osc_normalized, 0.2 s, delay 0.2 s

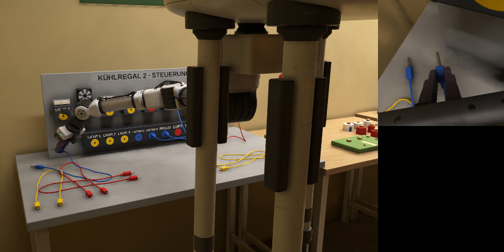R 949 351 65, 50 39 -77, 60 -80 -1, 14. Base. Camera -566 554 508, 86 -45 -24, -46 -89 0

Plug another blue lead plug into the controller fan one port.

[-0.082, -0.279, 0.027, -0.003, 0.012, -0.142, 1.00, 0.000, 0.000, 0.000]
